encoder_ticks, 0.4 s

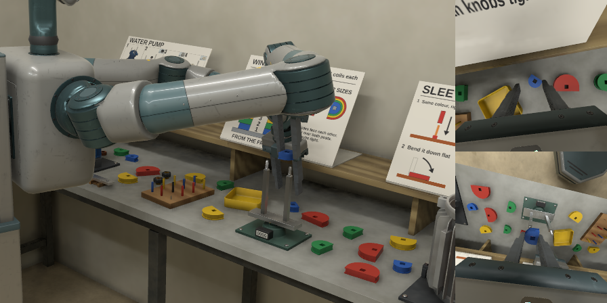R joints 115 54 -105 118 -87 76 44, 589 -269 244, 27 10 -96, -32 95 0, 34. L joints 90 -8 -102 56 80 -77 -100, 739 -121 71, 26 6 -96, 23 -97 0, 60. Torso joints 673. Base. Camera -483 -1404 707, 58 76 -29, 80 -60 5
3354,2668,854,3386,1062,2913,2552,34,3068,1957,889,2687,2962,1175,909,60,673,0,0,2048

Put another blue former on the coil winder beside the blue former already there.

3341,2677,844,3391,1033,2908,2591,24,3049,1924,884,2630,2946,1193,893,60,673,0,0,2048
